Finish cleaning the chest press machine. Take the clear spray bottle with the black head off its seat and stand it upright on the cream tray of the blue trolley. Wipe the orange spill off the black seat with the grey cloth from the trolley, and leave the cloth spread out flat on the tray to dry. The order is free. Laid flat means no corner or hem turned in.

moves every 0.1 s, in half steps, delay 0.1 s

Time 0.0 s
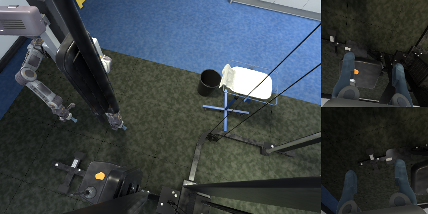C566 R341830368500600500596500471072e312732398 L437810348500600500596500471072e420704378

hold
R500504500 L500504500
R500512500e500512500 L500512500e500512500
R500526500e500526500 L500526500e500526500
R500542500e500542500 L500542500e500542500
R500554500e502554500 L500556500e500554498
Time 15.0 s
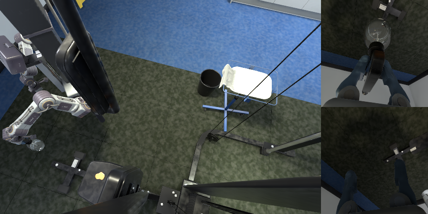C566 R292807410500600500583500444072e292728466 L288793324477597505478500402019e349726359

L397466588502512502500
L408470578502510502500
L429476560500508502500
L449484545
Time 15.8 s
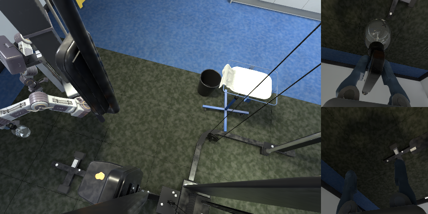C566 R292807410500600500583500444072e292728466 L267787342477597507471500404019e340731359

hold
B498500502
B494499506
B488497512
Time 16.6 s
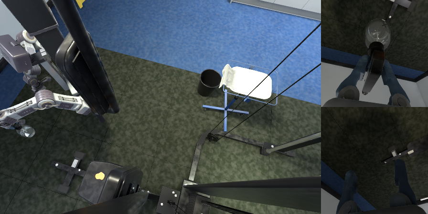C566 R302806412500600500587500451072e297728468 L282787342477597505479500402019e355731365

B457491545
B452489550
B447488555
B443487559
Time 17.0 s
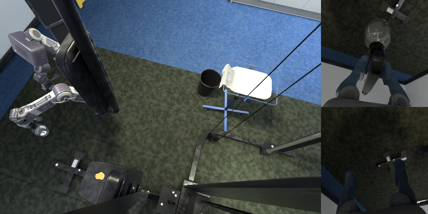C566 R320806417500600500593500464072e307728473 L311787345476597501494500400019e379731379

B439486563
B436484567
B433483570
B431483572
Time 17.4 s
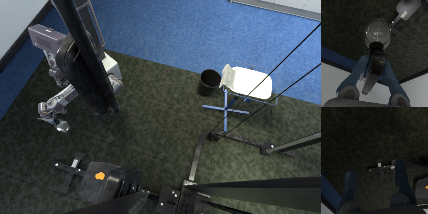C566 R343806429500600500599500484072e319728481 L348787357477597497514500401019e408731403

B430483573
B429483574
B429482574
B429482574
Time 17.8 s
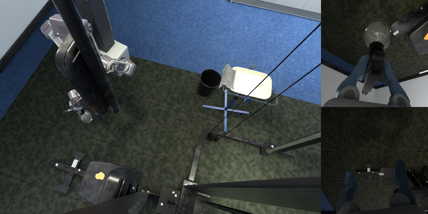C566 R365806448500600500600500506072e330728492 L386787378478597491535500406019e434731437

B430482573
B432483572
B434484570
B437485567
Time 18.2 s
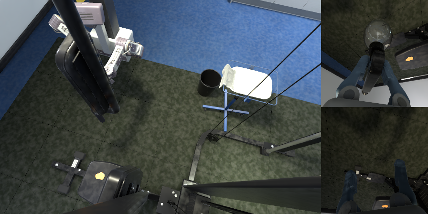C566 R380806467500600500597500525072e338728506 L414787403480597487553500415019e452731474

B440486563
B444487559
B448488554
B452489549
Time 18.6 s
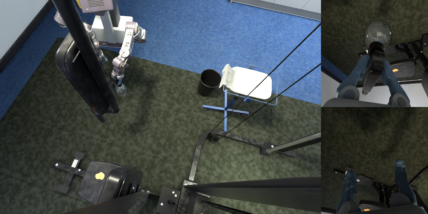C566 R392806491500600500590500544072e342728518 L438787435483597484569500428019e460731507

B457490544
B463492539
B469494532
B475495526
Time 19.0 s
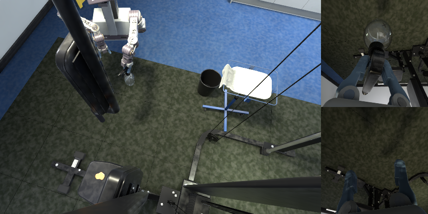C566 R396807505500600500584500554072e344728526 L449787455485597482577500436019e462731530

B482496519
B488498512
B495500506
B505503507
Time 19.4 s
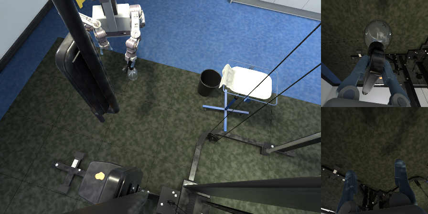C566 R397807510500600500582500558072e344728529 L452787463486597481580500440019e462731537

B520510515
B533518526
B539522532
B537521531
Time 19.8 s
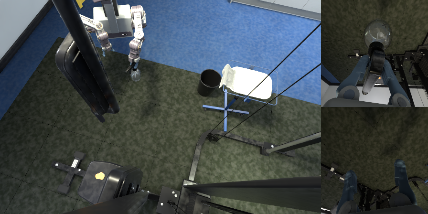C566 R407806501500600500578500562072e355728514 L464787456487597480583500444019e473731530

B528515523
B513507511
hold
B499500500
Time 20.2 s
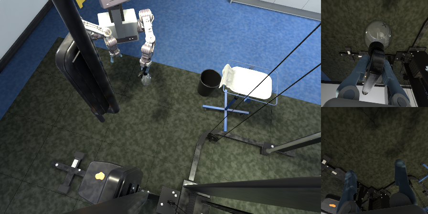C566 R419806491500600500575500566072e364728505 L478787450488597480586500449019e480731526

B501501501
B503502502
B504502503
B505502504
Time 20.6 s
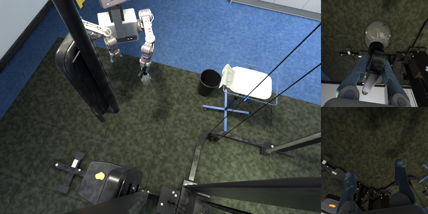C566 R420806491500600500574500567072e364728504 L479787450488597480586500449019e481731526

B506503505
B507503505
B507504506
B508504506
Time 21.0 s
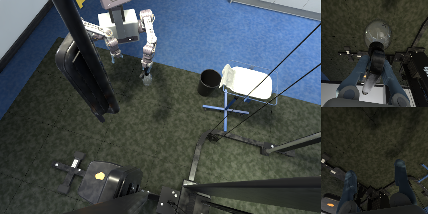C566 R422806489500600500573500568072e367728501 L482787449488597479587500450019e483731524

B508504507
B509504507
B509505507
B509505507
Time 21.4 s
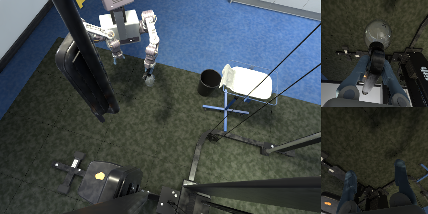C566 R427806486500600500572500570072e371728497 L488787447489597479588500452019e487731522

B509505508
B510505508
B510505508
B509505507
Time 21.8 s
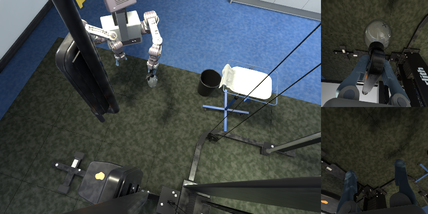C566 R432806482500600500570500571072e376728492 L494787445489597479589500454019e491731520

B509505507
B509505507
B509505507
B508504507
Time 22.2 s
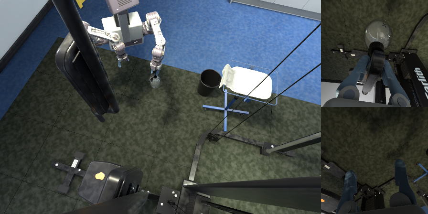C566 R436806480500600500569500572072e380728488 L499787443490597479590500456019e495731519

B508504507
B507504506
B506503505
B506503504
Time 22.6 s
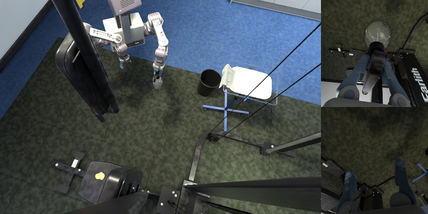C566 R440806477500600500567500574072e384728485 L504787442490597478591500458019e498731517

B505503504
B504502503
B503501503
B502501502
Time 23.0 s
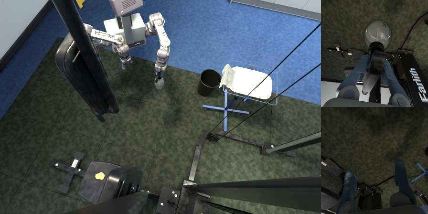C566 R443806476500600500567500575072e386728483 L506787441490597478591500459019e499731517

B502501501
hold
hold
hold
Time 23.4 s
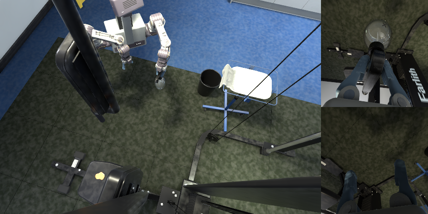C566 R443806475500600500566500575072e387728482 L507787441491597478591500459019e500731516

B500501501
B501501501
B502501502
hold
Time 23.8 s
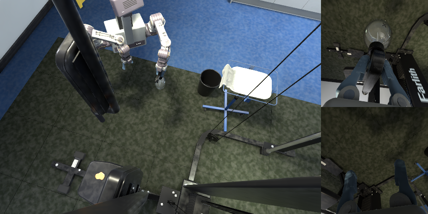C566 R444806475500600500566500575072e387728482 L508787441491597478591500459019e500731516

B502501502
B503501502
B503501502
B503502502
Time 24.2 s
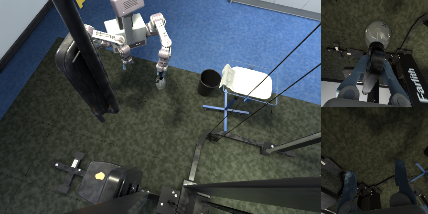C566 R445806474500600500566500575072e388728480 L509787440491597478592500460019e501731516

B503502502
B503502503
B504502503
B504502503
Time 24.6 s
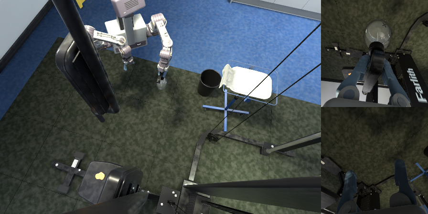C566 R447806473500600500565500576072e390728479 L511787440491597478592500461019e503731515

B504502503
B504502504
B504502504
B505502504
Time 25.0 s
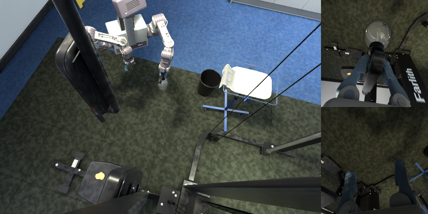C566 R448806472500600500564500576072e392728477 L513787440491597478592500461019e504731515

B505503504
B505503504
B505502503
B505502503
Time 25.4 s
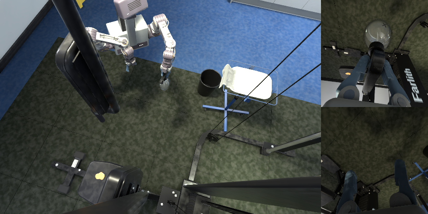C566 R451806471500600500564500577072e395728475 L517787439491597478593500462019e507731514

B505503504
B505503504
B504502504
B504502504
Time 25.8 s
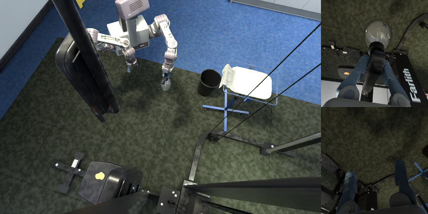C566 R454806469500600500563500578072e397728473 L519787438492597478593500463019e509731513

B505503504
B505503504
B505502504
B504502504
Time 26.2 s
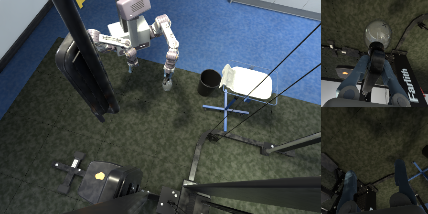C566 R457806468500600500562500579072e400728471 L523787437492597478594500465019e511731512

B504502503
B504502503
B504502503
B504502503
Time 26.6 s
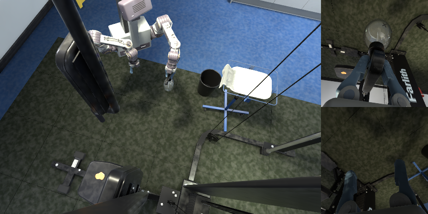C566 R459806467500600500561500579072e402728469 L525787437492597478594500466019e512731512

B504502503
B503502503
B503502502
B502501502
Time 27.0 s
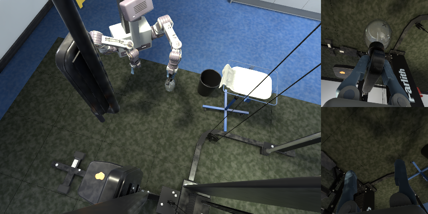C566 R461806466500600500560500580072e404728468 L527787437492597478594500466019e514731511

B502501502
B502501502
B502501501
B502501501
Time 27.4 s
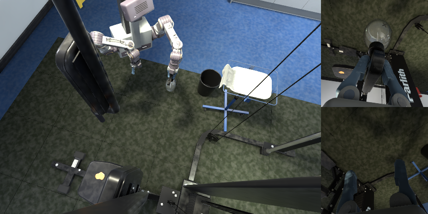C566 R462806465500600500560500580072e405728467 L529787436492597478594500467019e515731511

hold
hold
hold
B502501502
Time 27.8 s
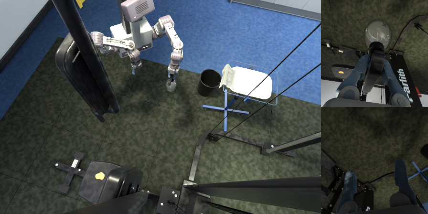C566 R462806465500600500560500580072e405728467 L529787436492597478594500467019e515731511

B510505509
B523513519
B535519528
B540522532
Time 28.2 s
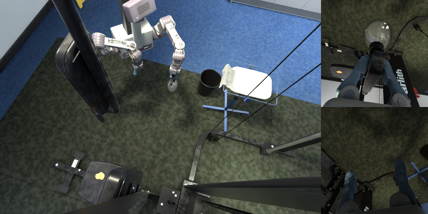C566 R473807460500600500556500583072e417728459 L541787435493597477596500472019e524731508

B536520529
B525513520
hold
B501501501
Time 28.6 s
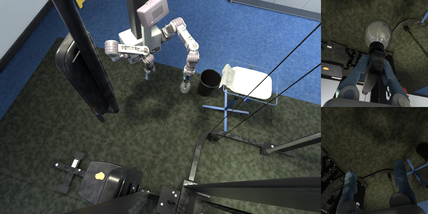C566 R489806454500600500550500586072e432728450 L559786433495597477598500478019e536731505

hold
B501501501
B503501503
B505502504
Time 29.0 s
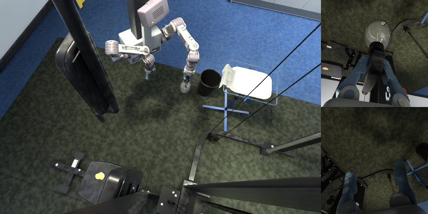C566 R489806454500600500550500587072e432728449 L559787433495597477598500478019e536731506

B505503504
B506503505
B507504505
B508504506
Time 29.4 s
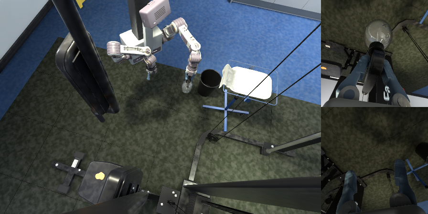C566 R492806453500600500549500587072e436728447 L562787433495597477598500479019e539731505

B508504506
B508504507
B508505507
B509505507
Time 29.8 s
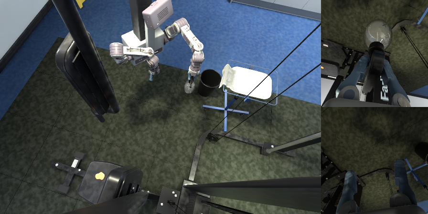C566 R496806451500600500547500588072e441728445 L566787433496597477598500481019e543731505

B510505507
B510505508
B509505508
B509505508
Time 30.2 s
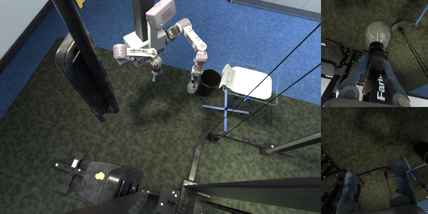C566 R502806450500600500545500589072e447728442 L573787433496597477599500483019e547731504

B509505508
B509505507
B509504507
B509504507
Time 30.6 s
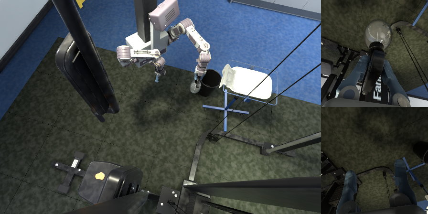C566 R508806448500600500543500590072e452728439 L578787433497597477599500486019e551731503

B508504507
B508504506
B507504505
B506504505
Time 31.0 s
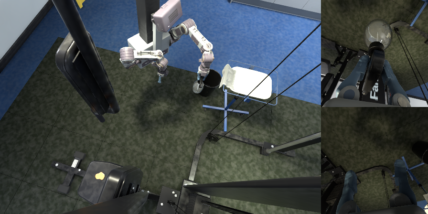C566 R513806447500600500541500591072e457728437 L584787433497597477599500488019e555731503

B505503505
B505502504
B504502503
B503502502
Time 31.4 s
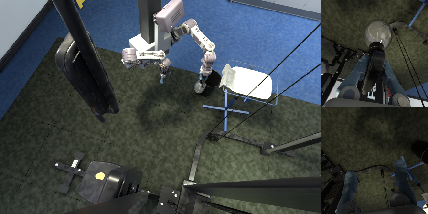C566 R515806446500600500540500591072e460728436 L587787433498597477599500489019e557731503

hold
B501500501
hold
hold
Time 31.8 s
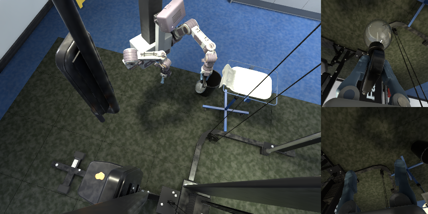C566 R516806446500600500540500592072e461728435 L588787433498597476599500489019e558731503

B501501500
B501501501
B501501501
B502501501
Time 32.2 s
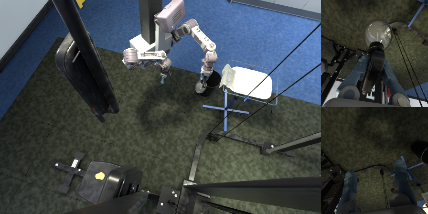C566 R517806446500600500540500592072e461728435 L589787433498597477599500489019e558731503

B502501502
B502501502
B502501502
B503501502
